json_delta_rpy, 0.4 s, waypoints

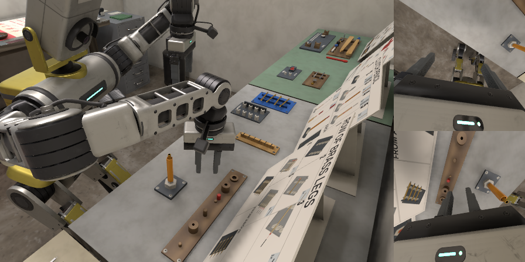R 454 -79 108, 0 0 -100, -96 -27 0, 30. L 305 178 219, 0 0 -100, 0 -100 0, 110. Base. Camera 553 -541 562, -21 78 -59, 96 28 2

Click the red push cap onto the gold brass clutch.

{"right": {"position": {"x": 31.7, "y": -1.6, "z": -48.5}, "rotation": {"roll": 0.4, "pitch": 0.0, "yaw": -24.8}}, "left": {"position": {"x": 0.1, "y": 0.2, "z": -0.1}}, "base": {"forward": -0.1, "left": 0.0, "turn_left": 0.0}}
